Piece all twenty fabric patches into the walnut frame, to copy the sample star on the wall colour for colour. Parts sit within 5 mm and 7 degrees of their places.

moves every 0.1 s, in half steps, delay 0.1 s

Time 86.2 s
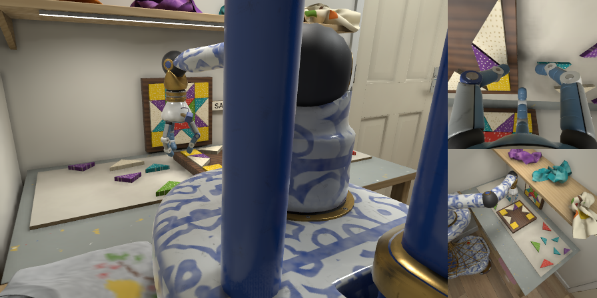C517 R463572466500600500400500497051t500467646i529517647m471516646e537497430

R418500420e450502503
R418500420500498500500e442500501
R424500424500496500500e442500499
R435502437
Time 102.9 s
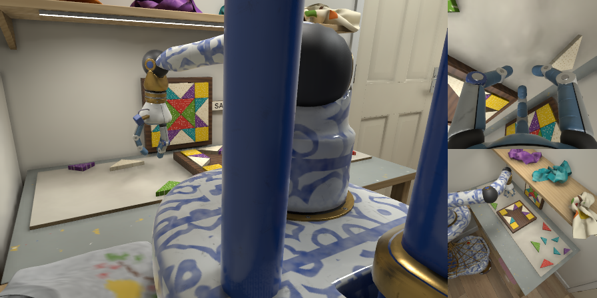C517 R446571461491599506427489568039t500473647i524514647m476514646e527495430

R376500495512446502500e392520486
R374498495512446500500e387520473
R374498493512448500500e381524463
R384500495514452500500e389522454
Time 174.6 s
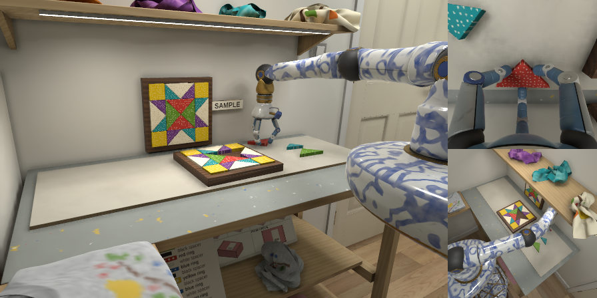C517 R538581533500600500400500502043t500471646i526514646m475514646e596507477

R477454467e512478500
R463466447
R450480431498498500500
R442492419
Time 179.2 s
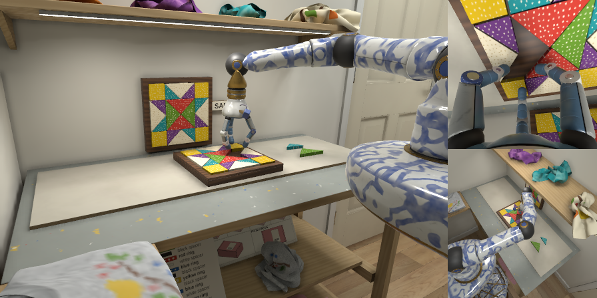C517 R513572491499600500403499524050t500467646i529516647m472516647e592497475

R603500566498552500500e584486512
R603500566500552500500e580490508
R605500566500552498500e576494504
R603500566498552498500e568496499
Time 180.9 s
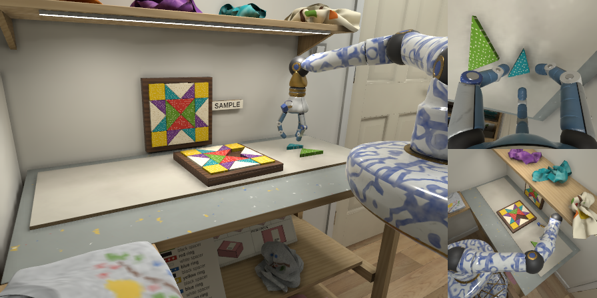C517 R566574525499600500463500593051t500467646i529516647m471516647e630495477

R498538500m504498500
R500528500t500501500i499499500m501499500
R500514498t500503499i495497498m506497498
Rt500502500i499499500m501499500
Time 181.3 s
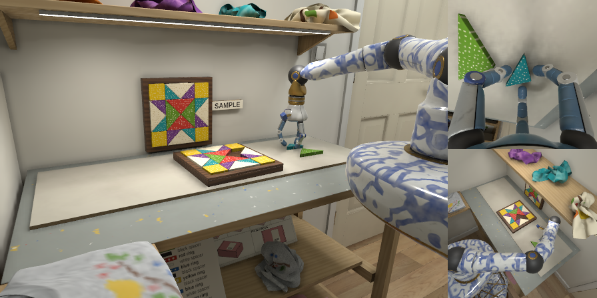C517 R566582525499600500463500593042t500471646i525515647m475515647e630499478

Rt500503499i497498499m503498499
Rt500503499i496498499m503498499
Rt500501501i499499501m501499501
Rt500506501i495497501m505497501
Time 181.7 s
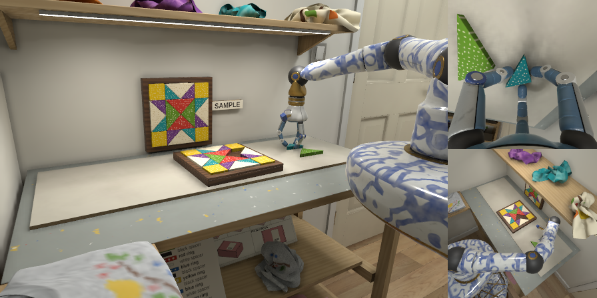C517 R566582525499600500463500593034t500474645i521512645m479512645e630499478

Rt500510501i493496501m507496501
Rt500503499i496498499m504498499
R500498500i496498498m504498498
R500484502t500501498e502500500
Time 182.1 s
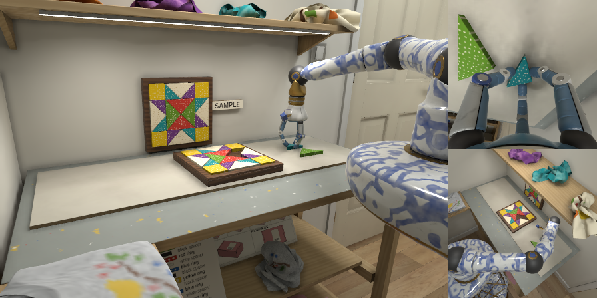C517 R566582525499600500463500593029t500477647i519511647m481511647e630499478

R498466498500498498500i497498498m503498498
R484456490500492498500
R464454477500484500500
R443466465500472500500
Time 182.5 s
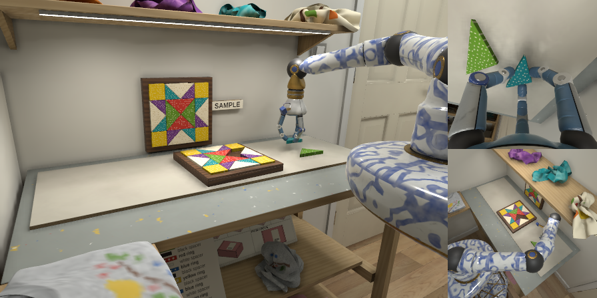C517 R564574524500600500459500591029t500476646i519511646m481511646e629496478

R427480454500464500500e458496505
R413492444498456500500e450504505
R405498440500452500500e442504503
R401500438500452500500e432506501
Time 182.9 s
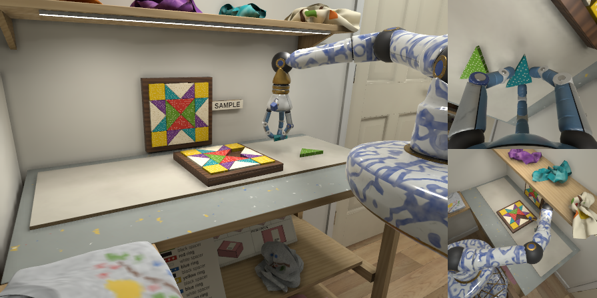C517 R547571513500600500434500575029t500476646i519511646m481511646e621494478

R401500436500452500500e428510498
R401500438500452502500
R405500440500452502500
R417500446500458500500e428512488
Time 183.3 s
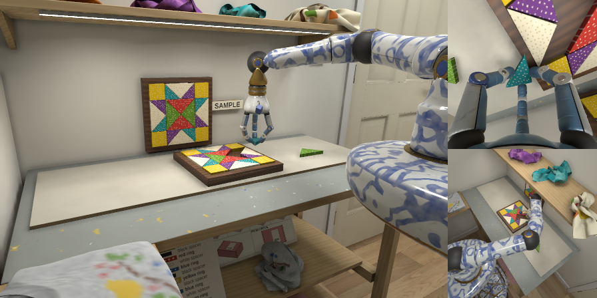C517 R525571499500600500412500547029t500476646i519511646m481511646e605495478

R435502457500466500500
R457506471500478502500
R476506485500490502500
R490504494500496500500
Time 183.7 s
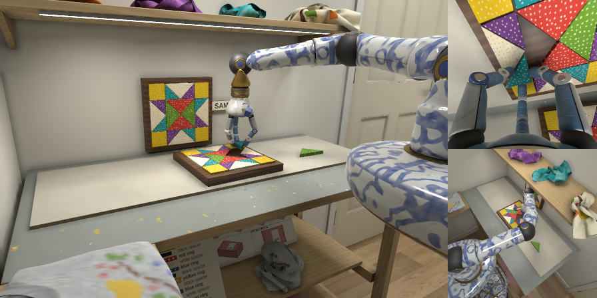C517 R513572491500600500403500526029t500476646i519511646m481511646e593497475

R498504498
hold
R502500500500500502500
hold
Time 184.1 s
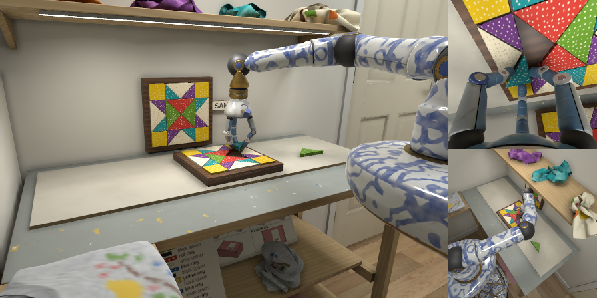C517 R512572491500600500403500525029t500476646i519511646m481511646e591497475

hold
R502502504500508500500
R504504508500516500500
R502504506500512500500
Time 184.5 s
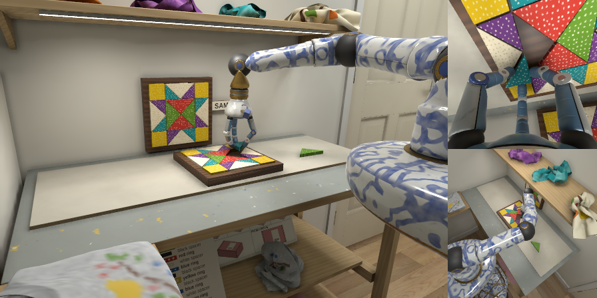C517 R513573491499600500404499529029t500476646i519511646m481511646e592497475

R500506502
R500508500
R502510500
Ri498498499m502497499
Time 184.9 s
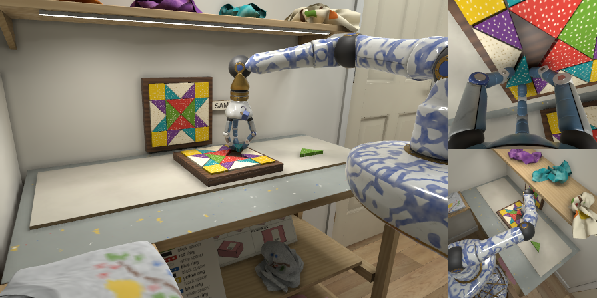C517 R513574492499600500405500532029t500476646i519511646m481511646e592498475

R500502502500498500500
hold
hold
hold
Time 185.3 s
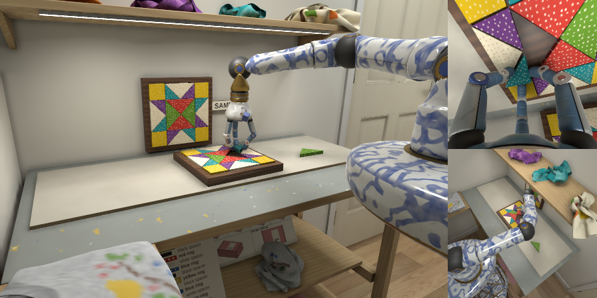C517 R513575492500600500405500531029t500476647i519510646m480510646e592498475

Rt500502499i499499499m501499499
Rt500501500i500500501m501500500
Rt500499500i501501500m499501500
Rt500498500i501501500m498501500
Rt500497500i502501500m497501500
Rt500497500i503502500m497501500
